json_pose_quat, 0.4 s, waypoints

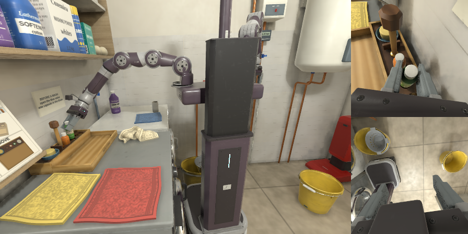R 322 -431 207, 0 0 -100, 0 -100 0, 94. L -29 818 114, -61 44 -66, 59 81 -1, 31. Base. Camera -848 352 416, 93 -12 -34, -14 -99 -4
{"right": {"position": [0.322, -0.431, 0.207], "rotation": [0.000, 1.000, 0.000, -0.001], "gripper": 0.094}, "left": {"position": [-0.029, 0.818, 0.114], "rotation": [0.394, -0.284, -0.865, -0.126], "gripper": 0.031}, "base": [0.000, 0.000, 0.000]}

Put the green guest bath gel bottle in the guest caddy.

{"right": {"position": [0.322, -0.432, 0.207], "rotation": [-0.001, 1.000, 0.000, -0.001]}, "left": {"position": [-0.029, 0.818, 0.089], "rotation": [0.397, -0.285, -0.862, -0.133], "gripper": 0.000}, "base": [0.000, 0.000, -0.001]}
